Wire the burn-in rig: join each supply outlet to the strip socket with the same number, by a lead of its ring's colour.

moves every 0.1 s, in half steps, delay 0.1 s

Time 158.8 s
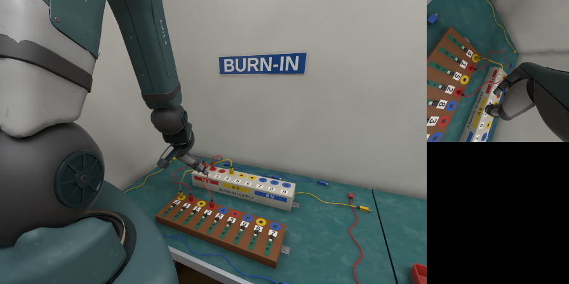C523 R487578392557581513447525581014t515526625i515567625m507544574e467446328

R534438489500508500500
R546472484502514499500
R562496485506516498500
R574504488512520496500
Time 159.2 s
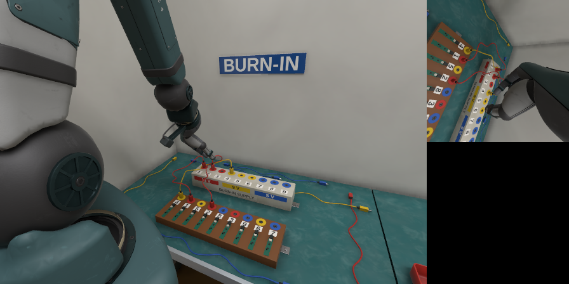C523 R496570389559580509454524586014t515526625i515567625m507544574e467443319

R584510491518520491500
R589516494526520488500
R586520497529520485500
R580520496529518482500
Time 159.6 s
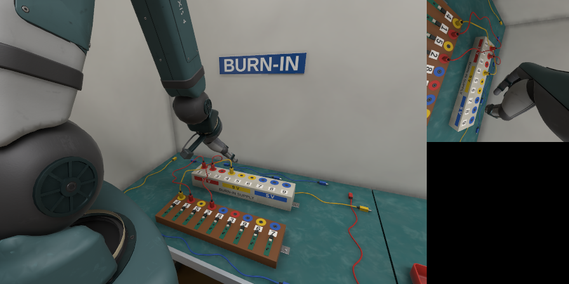C523 R513572388566574513469511594014t515526625i515567625m507544574e475446325

R579518497525516483500
R583520499519516485500
R594522501511518491500
R604524500504520495500
